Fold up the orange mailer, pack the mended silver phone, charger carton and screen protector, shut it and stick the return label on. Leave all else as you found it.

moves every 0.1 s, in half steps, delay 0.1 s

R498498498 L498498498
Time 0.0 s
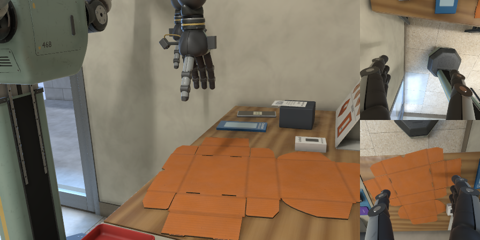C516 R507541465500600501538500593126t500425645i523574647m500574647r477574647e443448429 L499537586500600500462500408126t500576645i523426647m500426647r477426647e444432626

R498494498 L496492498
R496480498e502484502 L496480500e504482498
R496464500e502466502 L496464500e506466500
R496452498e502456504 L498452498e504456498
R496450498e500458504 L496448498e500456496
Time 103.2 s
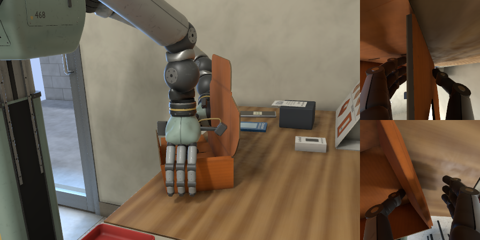C516 R496584424498600491477491403079t500460644i523556648m500557648r477557649e452468391 L512582477490555417597487480053t500535645i523465646m500464646r477464646e485506594

R484492501502552500500
R484494503502550500500
R486494505502550500500
R488496507500550498500
R488498509500550500500
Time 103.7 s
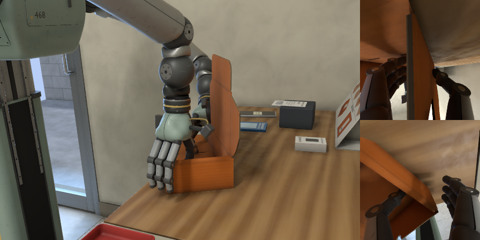C516 R492581426495600494434492425079t500460644i523556648m500557648r477557649e450471387 L512582477490555417597487480053t500535645i523465646m500464646r477464646e485506594

R491498511500550500500
R493498510500552500500
R495500512500552500500
R497500512500550500500e502510504
R499500514500550500500
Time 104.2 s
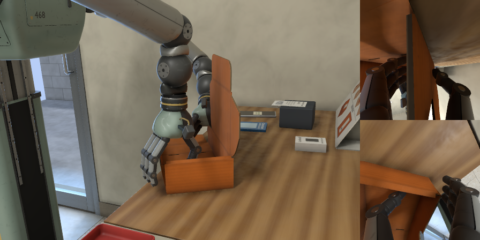C516 R490581429493600497407492464078t500461644i523556648m500557648r477557649e449475386 L512582477490555417597487480053t500535645i523465646m500464646r477464646e485506594

R501500514500548500500
R498502508500528500500
R498500500500510500500
R498500498500502500500
hold
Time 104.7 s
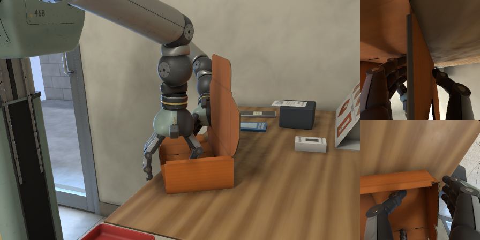C516 R490581432492600499401492491077t500462644i523556648m500557648r477557649e449476387 L512582477490555417597487480053t500535645i523465646m500464646r477464646e485505594

Ri500495499m500493499r500496499
Ri500489500m500487500r500490500
Ri500489500r500490500
Ri500489499m500489499r500490499
Ri500492499m500493499r500492499
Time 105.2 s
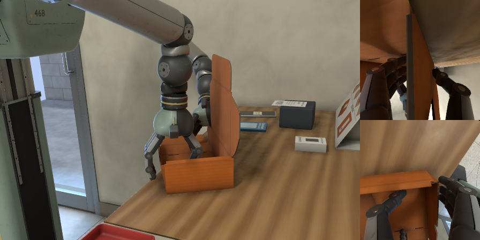C516 R490581432492600499401492491065t500462644i523545648m500544648r477547648e449476387 L512582477490555417597487480053t500535645i523465646m500464646r477464646e485505594

Rr500493498
hold
Rm500499500
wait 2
R500500502500510500500e504492506
R502500504500522502500e507486510
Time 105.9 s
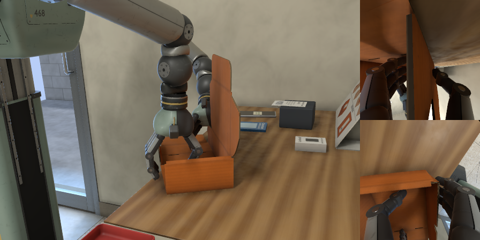C516 R490581432492600499401492492060t500462644i523540647m500540647r477540647e449476387 L512582477490555417597487480053t500535645i523465646m500464646r477464646e485505594

R502500506500526504500
R502500506500526502500
R502500506500526502500
R502500506500526502500
R504500508500526502500r500497500
